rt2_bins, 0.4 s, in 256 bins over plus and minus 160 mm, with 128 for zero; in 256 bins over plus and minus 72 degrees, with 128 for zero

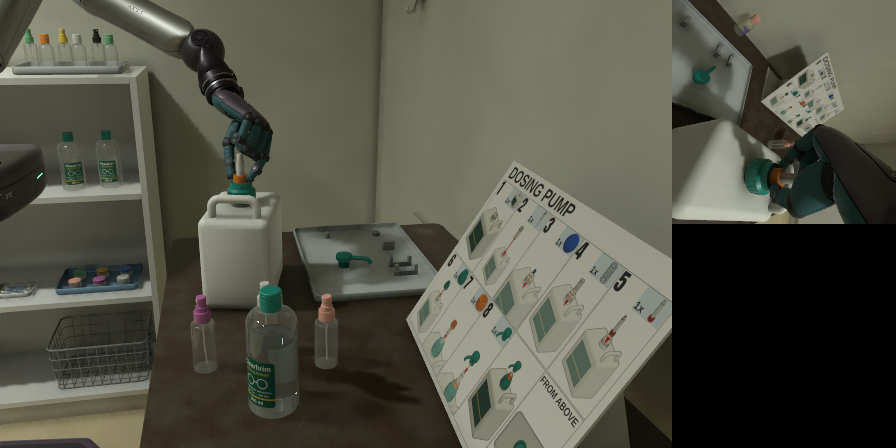R 515 16 215, -20 -46 -87, 92 -39 0, 10, tips 14 30 124, 16 65 126, 7 45 62, -10 43 56, -22 42 51. Base. Camera 597 -959 475, 7 94 -34, 100 -8 1

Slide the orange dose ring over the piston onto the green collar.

0 136 137 146 130 127 125 176 129 116 128 128 139 128 128 127 134 128 127 131 128 127 130 128 128 128
